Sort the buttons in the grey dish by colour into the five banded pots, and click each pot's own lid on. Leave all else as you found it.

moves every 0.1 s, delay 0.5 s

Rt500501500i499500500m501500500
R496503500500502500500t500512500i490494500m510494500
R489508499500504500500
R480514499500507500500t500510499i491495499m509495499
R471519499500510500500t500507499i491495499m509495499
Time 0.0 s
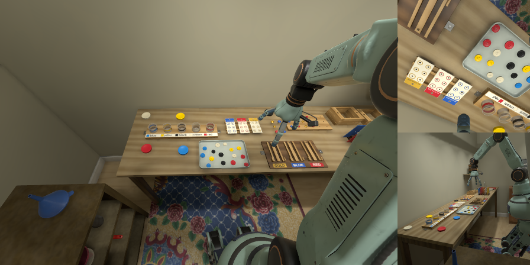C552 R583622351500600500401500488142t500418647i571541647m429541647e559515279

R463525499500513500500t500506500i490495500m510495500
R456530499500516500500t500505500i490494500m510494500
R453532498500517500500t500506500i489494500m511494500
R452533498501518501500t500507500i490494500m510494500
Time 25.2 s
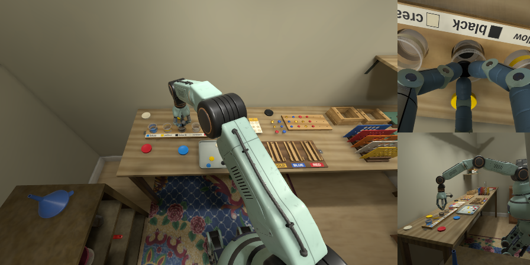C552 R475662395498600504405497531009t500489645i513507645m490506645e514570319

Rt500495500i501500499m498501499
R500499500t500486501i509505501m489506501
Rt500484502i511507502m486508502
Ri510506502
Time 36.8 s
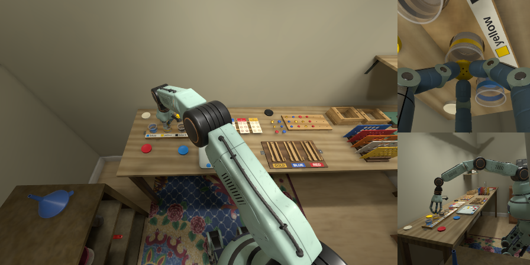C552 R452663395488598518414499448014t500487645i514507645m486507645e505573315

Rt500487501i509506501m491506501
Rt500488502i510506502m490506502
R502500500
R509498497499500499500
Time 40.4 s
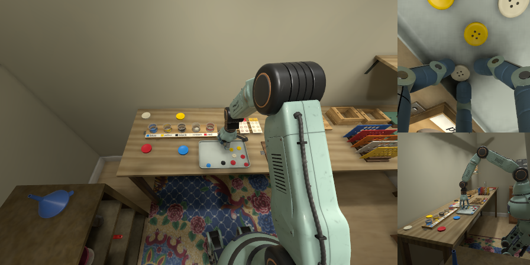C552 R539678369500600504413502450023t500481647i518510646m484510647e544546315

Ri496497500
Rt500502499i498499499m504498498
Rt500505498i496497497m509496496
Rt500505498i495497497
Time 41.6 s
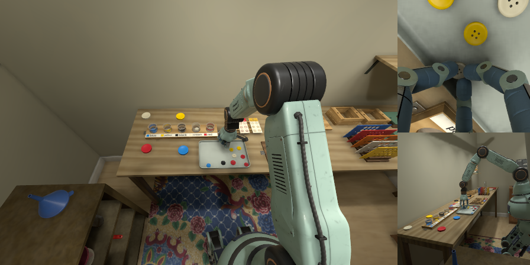C552 R539678369500600505414502450009t500484645i507504645m489507645e544545315

R448493533498500500500
R446499534498500500500
R447501533
R454503528499500501500
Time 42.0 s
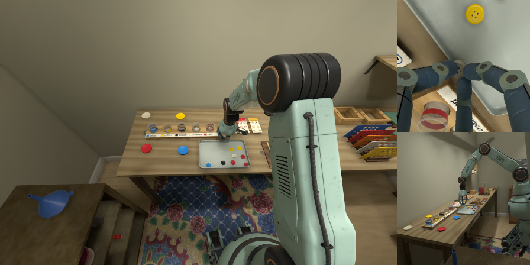C552 R534665372500600504414502450009t500484646i507504645m490506645e542539310

R463504522
R476508515
R487510509
R495507504
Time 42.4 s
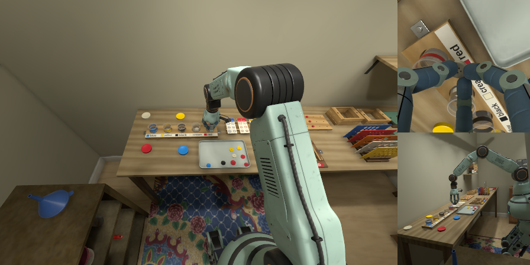C552 R513660385501600501413501450008t500484646i507504645m490507645e532549315

hold
R500500501
hold
R500500500
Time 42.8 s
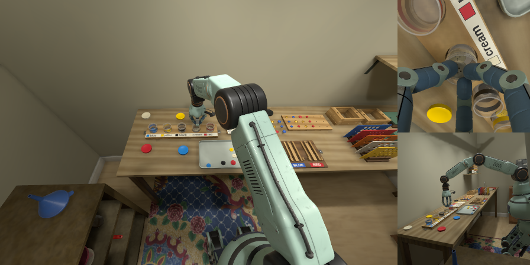C552 R497662395500600499413500450008t500484646i507504645m490507645e524563320

Rt500506497
R500499500t500503498i498499498m503498497
R500498500t500496500i507504501m495502500
Rt500492501i513508502m489505501
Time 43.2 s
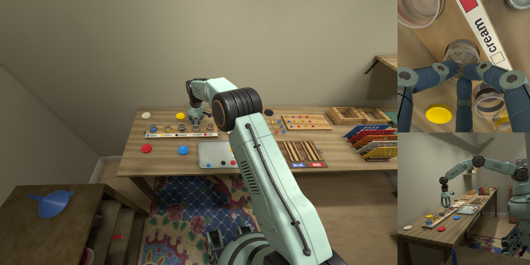C552 R496664396500600500413500450008t500484646i507504645m490507645e523566321

Rt500492501i513508502m489506502
Rt500495501
R500500499500501500500
R502497492500504500500
R505494484499507500500
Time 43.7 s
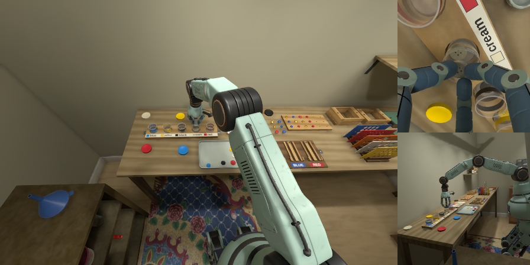C552 R496664396500600500413500450013t500482645i510506645m488507645e523566321

R509494472498513499500
R512497462498519499500
R514498451498524499500
R517499443497528499500
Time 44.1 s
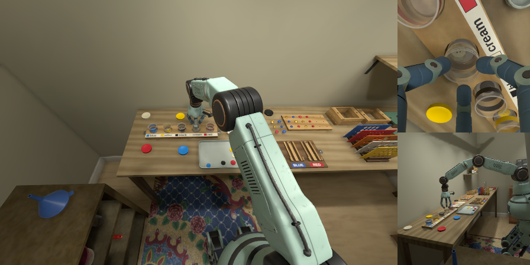C552 R496664395500600500413500451033t500475647i521512646m479512646e523565321

R519500440497529499500
R519501440497529499500
R517505441497529499500
R516510446496528499500
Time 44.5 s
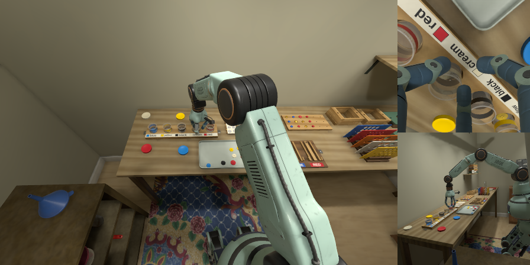C552 R500662382500600498404500472033t500475647i521512646m479513647e525553316

R513518458497524499500
R509524472498518499500
R504524485498510499500
R502518494
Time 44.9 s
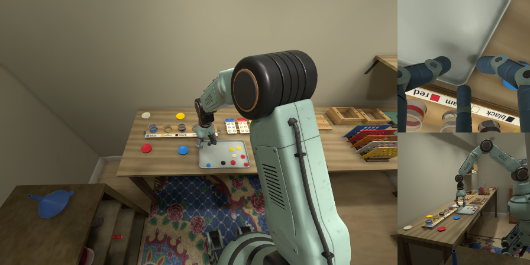C552 R508662356500600495401501515033t500475647i521512646m479513647e529537305

R500510499
R500503500
hold
hold
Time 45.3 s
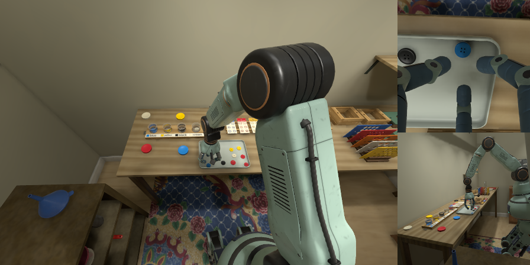C552 R513670339499600492411503546033t500475647i521512646m479513647e531533302

R500506500t500505500i496498500m504497500
R500512500
R500512500t500505500i496498500m504497500
R500509500t500505500i496498500m504498500
R500505500t500505500i496498500m504498500
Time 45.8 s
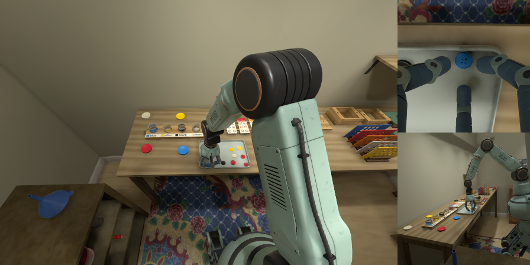C552 R513674339500600491412504547033t500475647i521512646m479513647e530536304

Rt500505500i496497500m504498500
Rt500500499i501500500m503498501
Rt500499500i501500500m503498501
Rm504498500
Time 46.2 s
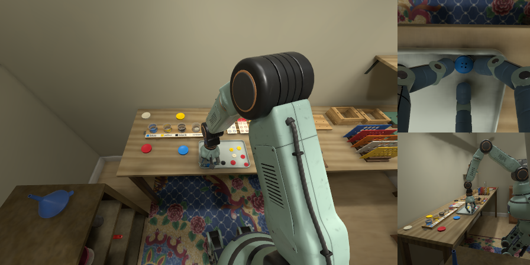C552 R513678338500600491412504547025t500480647i518510646m482510647e529538306

Rm504498500
Rm504498500
Rt500502499i498498499m501500499
Rt500506497i493496497m504498497
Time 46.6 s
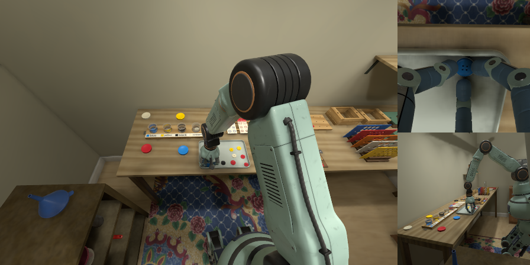C552 R513678339500600491412504547017t500484647i515510647m486508646e529539307

R500501499t500507497i492495496m505497497
R500496499
R500489499m504498498
R499478501t500504498i494496497m505498497
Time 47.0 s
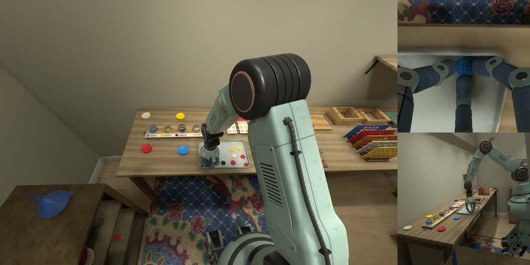C552 R513678339500600491412504547015t500483647i517510647m491505647e529539307

R495470503501500501500t500505498i493496497m506497497
R484466511504500503500t500506497i492495496m507496496
R472468519506500504500i491495495
R461479526506500504500
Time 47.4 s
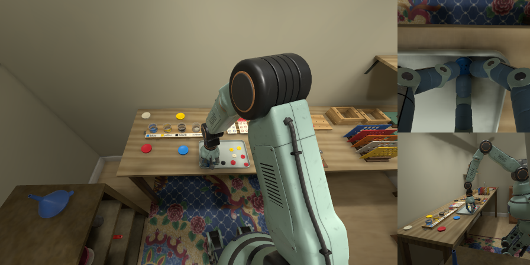C552 R513678338500600491412504547009t500486645i514508645m493504645e529538306

R454492531507501504500
R450499533507501504500m508496495
R450500534507500505500
R451500533508500505500
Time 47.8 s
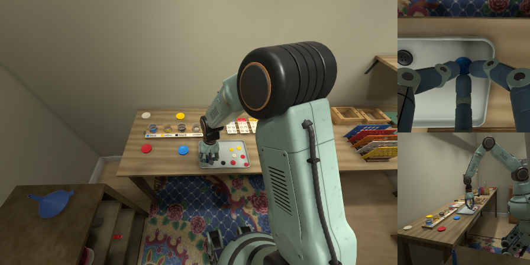C552 R511668340498600493412502547009t500486646i513508646m493504645e531531300

R451500534508500505500
R451501533508500505500
R451501533508500505500
R450500534508500505500
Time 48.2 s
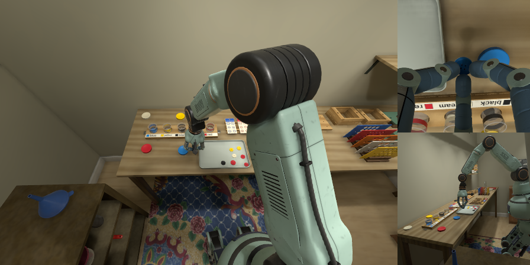C552 R493660352493600503412492547009t500486646i513508645m493504645e524534300

R451500533508500505500
R451501533508500505500
R453501532508501505500
R459502528506500504500
